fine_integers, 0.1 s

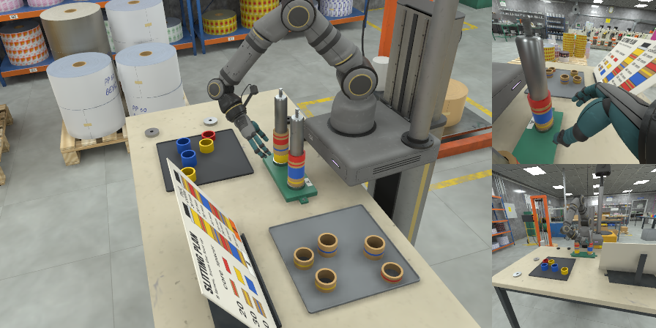R 345 -7 930, -58 22 -78, 35 94 0, 64, tips 12 1 104, 18 77 105, 3 77 105. Base. Camera 739 984 1646, -25 -77 -59, -93 35 -5
34508,-650,93033,-4463,-24340,-1529,6392,1241,89,10446,1779,7744,10527,300,7738,10527,0,0,0

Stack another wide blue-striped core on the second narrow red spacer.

35056,6103,92036,-4084,-24314,-1444,6401,1250,32,10445,1775,7764,10525,304,7757,10528,21,11,0
